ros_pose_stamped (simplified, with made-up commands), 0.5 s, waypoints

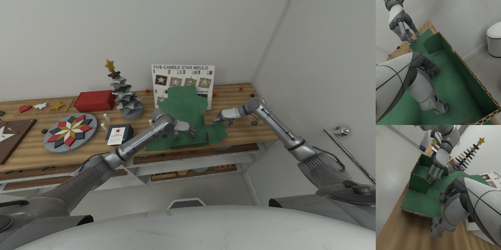R 563 -241 69, 4 19 -98, 19 96 20, 28, tips 15 21 121, 16 83 124, 6 47 80, -10 44 72. L 529 -16 17, 1 -1 -100, -10 99 -1, 82, tips 11 -1 133, 25 -99 135, 6 -100 135, -11 -102 131. Base. Head -4 53. Camera 124 -7 692, 59 -4 -80, -8 -100 0
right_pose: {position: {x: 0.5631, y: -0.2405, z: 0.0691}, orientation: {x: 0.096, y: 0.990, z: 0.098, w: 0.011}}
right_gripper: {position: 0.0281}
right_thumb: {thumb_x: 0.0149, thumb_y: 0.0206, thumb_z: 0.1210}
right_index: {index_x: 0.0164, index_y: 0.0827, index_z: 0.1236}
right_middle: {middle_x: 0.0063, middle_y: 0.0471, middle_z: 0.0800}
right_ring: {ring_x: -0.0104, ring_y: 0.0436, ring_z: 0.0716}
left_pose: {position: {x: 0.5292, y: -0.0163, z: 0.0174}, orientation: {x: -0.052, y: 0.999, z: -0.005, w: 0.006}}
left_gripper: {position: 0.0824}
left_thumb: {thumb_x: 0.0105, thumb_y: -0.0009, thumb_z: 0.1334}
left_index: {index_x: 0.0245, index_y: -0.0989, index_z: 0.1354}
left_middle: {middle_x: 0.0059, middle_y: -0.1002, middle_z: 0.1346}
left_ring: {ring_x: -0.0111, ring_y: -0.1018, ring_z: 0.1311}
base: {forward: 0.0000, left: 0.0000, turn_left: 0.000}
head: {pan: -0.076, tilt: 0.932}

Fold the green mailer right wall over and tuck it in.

right_pose: {position: {x: 0.5672, y: -0.2788, z: 0.0179}, orientation: {x: 0.095, y: 0.982, z: 0.160, w: 0.016}}
right_gripper: {position: 0.0228}
right_thumb: {thumb_x: 0.0159, thumb_y: 0.0251, thumb_z: 0.1217}
right_index: {index_x: 0.0160, index_y: 0.0824, index_z: 0.1236}
right_middle: {middle_x: 0.0065, middle_y: 0.0471, middle_z: 0.0795}
right_ring: {ring_x: -0.0104, ring_y: 0.0436, ring_z: 0.0718}
left_pose: {position: {x: 0.5285, y: -0.0144, z: 0.0041}, orientation: {x: -0.052, y: 0.999, z: 0.001, w: 0.002}}
left_gripper: {position: 0.0809}
left_thumb: {thumb_x: 0.0105, thumb_y: -0.0031, thumb_z: 0.1340}
left_index: {index_x: 0.0245, index_y: -0.0993, index_z: 0.1359}
left_middle: {middle_x: 0.0060, middle_y: -0.1008, middle_z: 0.1356}
left_ring: {ring_x: -0.0111, ring_y: -0.1016, ring_z: 0.1311}
base: {forward: 0.0000, left: 0.0001, turn_left: 0.000}
head: {pan: -0.074, tilt: 0.931}
